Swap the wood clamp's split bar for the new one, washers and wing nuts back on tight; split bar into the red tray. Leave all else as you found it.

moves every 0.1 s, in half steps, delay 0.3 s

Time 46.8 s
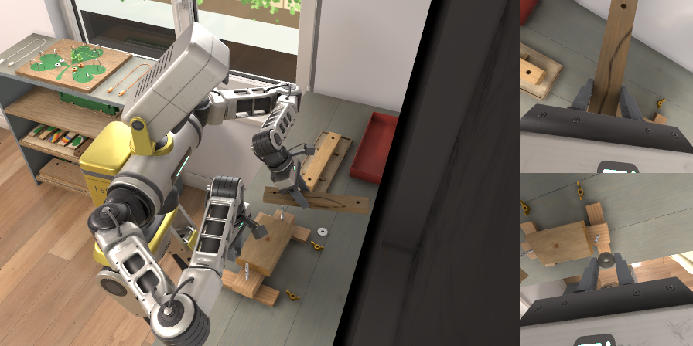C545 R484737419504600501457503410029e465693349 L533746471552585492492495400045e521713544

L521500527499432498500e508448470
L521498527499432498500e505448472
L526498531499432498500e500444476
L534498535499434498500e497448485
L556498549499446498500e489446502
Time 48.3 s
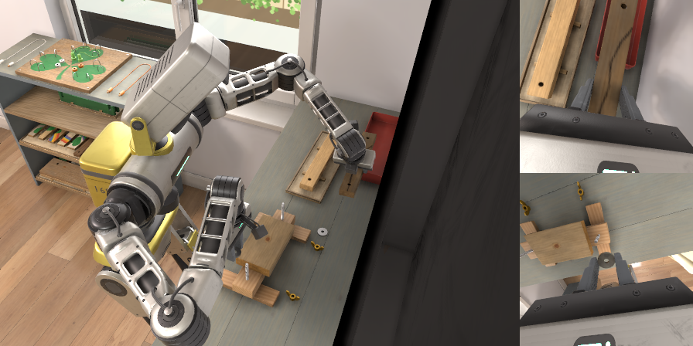C545 R484737419504600501457503410029e465693349 L576754511526585546592493462045e522689543

hold
hold
hold
hold
L503500508
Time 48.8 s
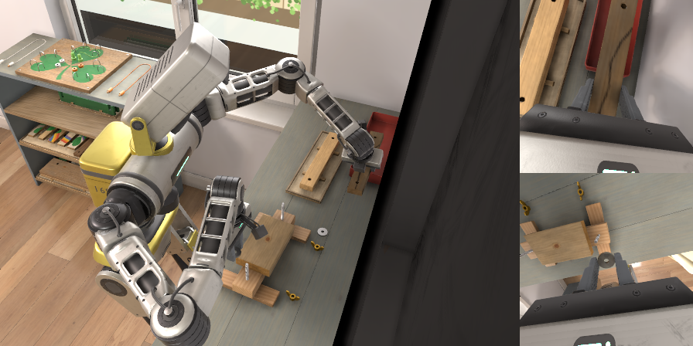C545 R484737419504600501457503410029e465693349 L582757515527585546592493461045e522692543

L509500520
L519502538
L526504555
L534506574503500501500
L539506585
L541506588
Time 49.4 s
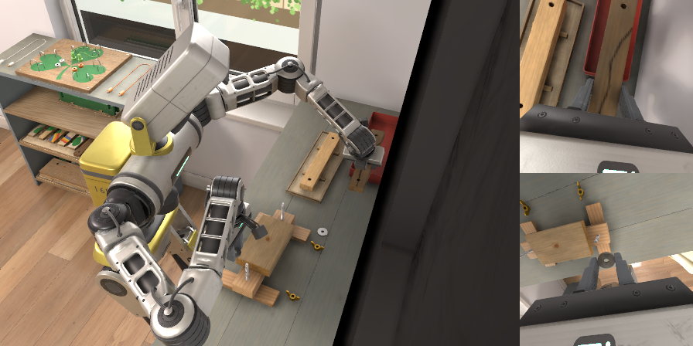C545 R484737419504600501457503410029e465693349 L584758520526585546592493461045e521692545

L541506588500498500500
L540510586501500502500
L538518580
L526542555502500499500
L513564525
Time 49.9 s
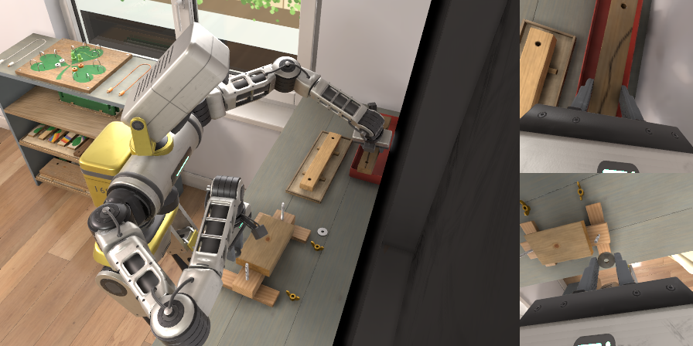C545 R484737419504600501457503410029e465693349 L595760543525585547592494461045e519696550

L505562507
L502548499
L501534497
L499526498500500500510
L499512498
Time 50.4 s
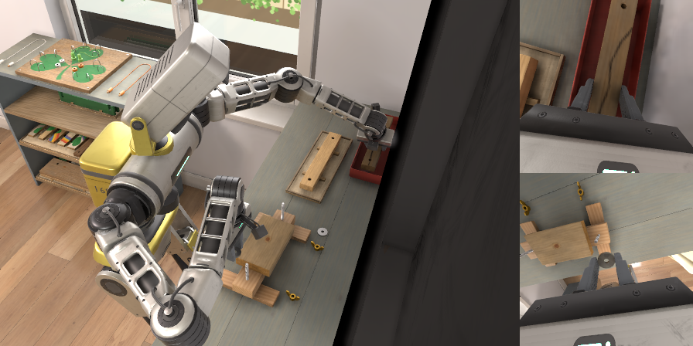C545 R484737419504600501457503410029e465693349 L601773556525584547592495461045e521704548

hold
L500500500
hold
hold
hold
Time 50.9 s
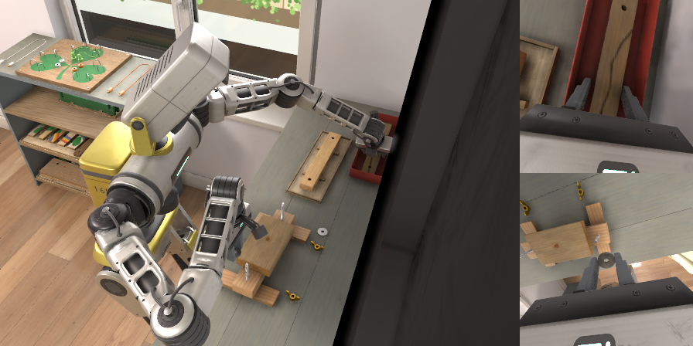C545 R484737419504600501457503410029e465693349 L601778556525584547592495461055e521707546

L500490500
L500478500
L500462500
L500446500
L497428499
L489420498498500501505e489456522
L455428492498500504500e470450545
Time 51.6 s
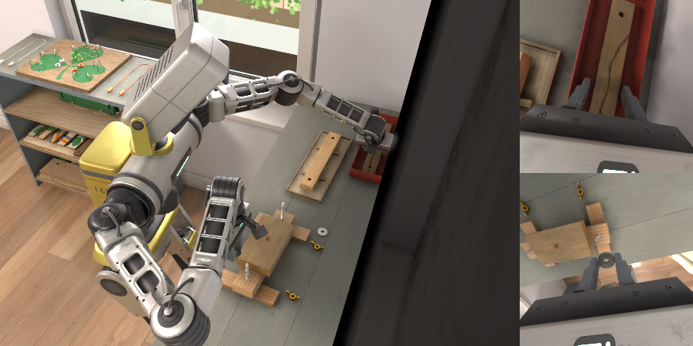C545 R484737419504600501457503410029e465693349 L601774556525584547592495461055e521705547

L420444487496502505509
L398462483495504506500
L390472481493502507505
L389478480494502509500
L394480481494504509504
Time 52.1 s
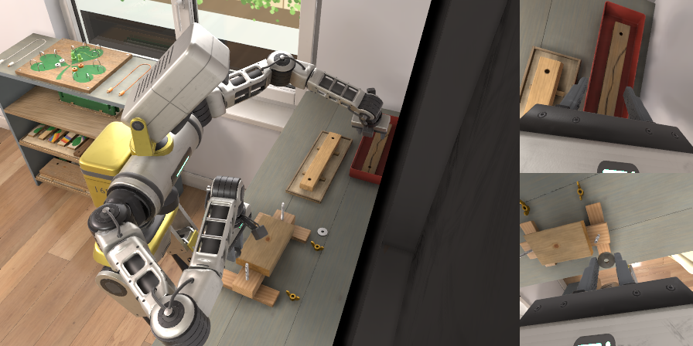C545 R484737419504600501457503410029e465694349 L591755554524586546592495460065e514693559

L408484483495502506500
L428488487495500506500
L450492491
L471496496498500504500
L487498499
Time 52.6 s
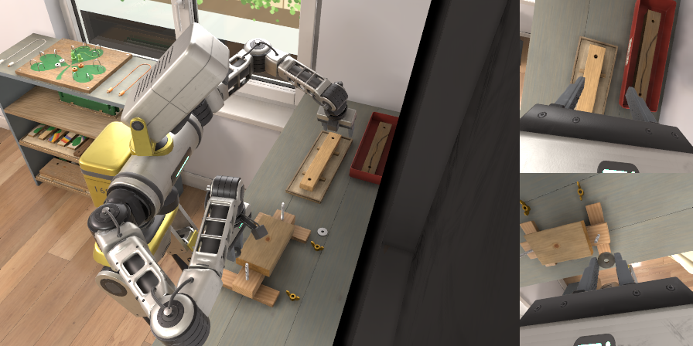C545 R484737419504600501457503410029e465694349 L562748549521589540590498457074e498694575

L497500499
hold
hold
L499510498
L497524495500502500493
L494544492
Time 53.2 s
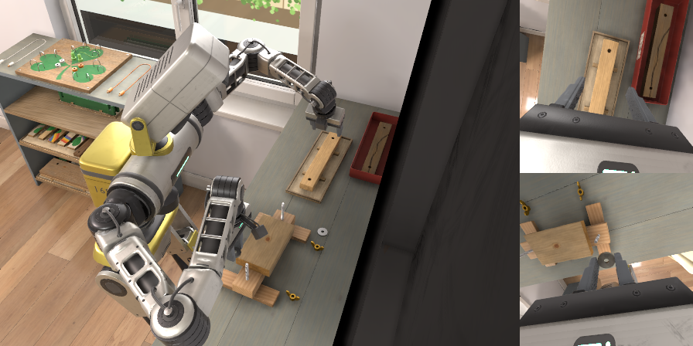C545 R484737419504600501457503410029e465694349 L555747547519591538590500457074e494695578

L492564488501500502497
L493580490e516504489
L494588492
L497578495
L499562498
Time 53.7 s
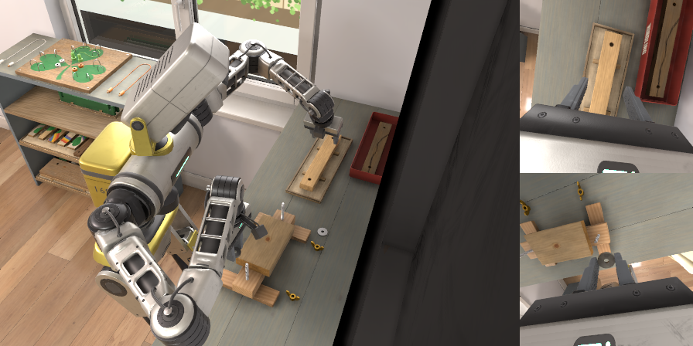C545 R484737419504600501457503410029e465693349 L554756546518590539590500457064e495696577

L500542500
L500526500
L500514500
L500504500
hold
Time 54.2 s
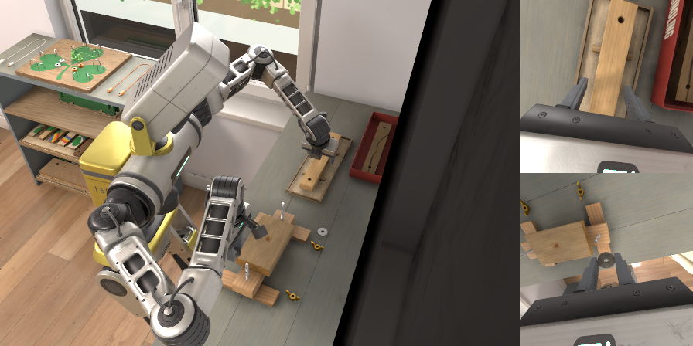C545 R484737419504600501457503410029e465693349 L553775545518590539590501457064e499699574

L500498500498500501460
L500500500500500500460
L500500500500500500460
L500500500500500500490
L500500500500500500490
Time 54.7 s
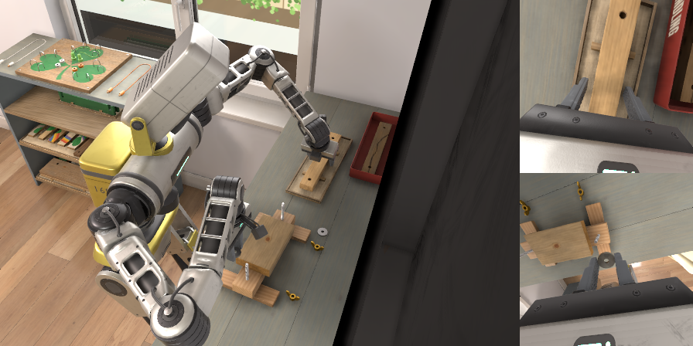C545 R484737419504600501457503410029e465693349 L553777545518591538590501456050e500699574

L500500500500500500490
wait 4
L500490500
L500478500
L499460498500502500500
L498444494500506500500
L493434483500516500500
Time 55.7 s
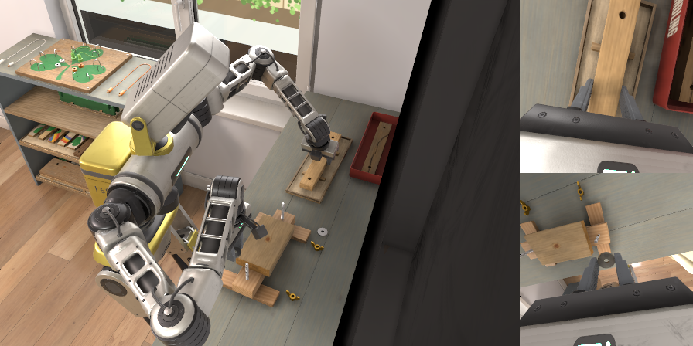C545 R484737419504600501457503410029e465693349 L553776545518591538590501457045e499699574

L490430471500530500500
L485424454500546500500
L479424442500558500500
L476438437500562500500e486486507
L475458435500564500500e489486505
